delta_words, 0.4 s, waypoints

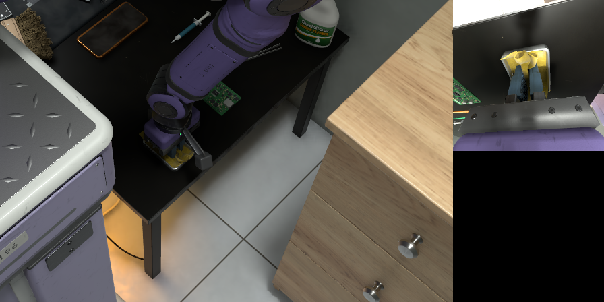R -8 1234 692, -1 100 0, -68 -1 -73, 8. Camera 1652, 7 87 48, 100 -8 0

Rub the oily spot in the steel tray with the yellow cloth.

R left 4 down 2 away 4 tipright 1 close 1
